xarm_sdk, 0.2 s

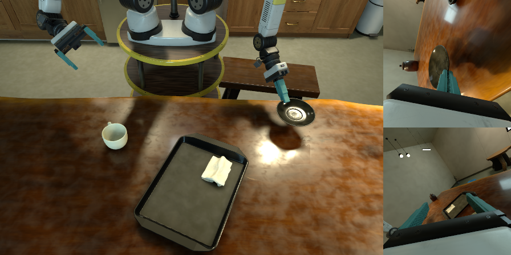R 535 -261 318, 71 70 -7, 63 -68 -38, 110. L 504 484 87, 76 31 -57, -53 -22 -82, 4. Camera 1364 93 874, -67 1 -75, -1 100 1
right.set_servo_cartesian([535.5, -261.2, 317.8, -100.7, -67.3, -35.9])
right.set_gripper_position(850)
left.set_servo_cartesian([504.2, 484.2, 87.3, -125.1, 0.2, -67.6])
left.set_gripper_position(29)

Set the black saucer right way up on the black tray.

right.set_servo_cartesian([535.5, -261.2, 317.8, -100.6, -67.3, -36.0])
left.set_servo_cartesian([521.9, 464.6, 88.6, -124.8, 0.3, -69.0])
left.set_gripper_position(0)
